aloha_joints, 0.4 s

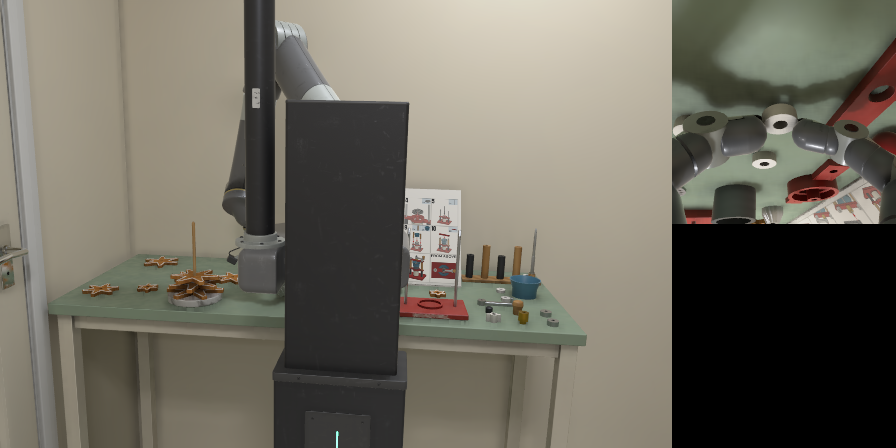R joints -43 40 3 123 -58 41 64, 417 209 19, 19 -37 -91, 96 27 9, 16, tips 0 -24 157, 30 112 167, 0 16 160, -30 111 168. Torso joints 837. Base. Camera -1032 -82 491, 98 10 -19, 11 -99 2
[-0.744, 0.696, 0.058, 2.140, -1.018, 0.717, 1.115, 0.11, 0.000, -0.024, 0.157, 0.030, 0.112, 0.167, 0.000, 0.016, 0.160, -0.030, 0.111, 0.168, 0.837, 0.000, 0.000, 0.000]

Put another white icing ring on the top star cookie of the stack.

[-0.755, 0.553, 0.120, 2.157, -1.012, 0.812, 0.917, 0.00, 0.000, -0.020, 0.156, 0.030, 0.099, 0.175, 0.000, 0.009, 0.157, -0.030, 0.103, 0.173, 0.837, 0.000, 0.000, 0.000]
